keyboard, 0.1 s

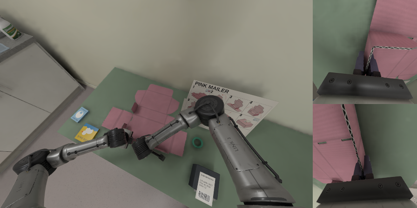R -52 668 74, 6 98 17, -33 18 -93, 2. L -169 668 115, 6 99 16, 33 -17 93, 10. Base. Head 0 62. Camera 713, 0 88 47, 100 0 0

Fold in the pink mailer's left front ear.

R> z22 L> d1 x4
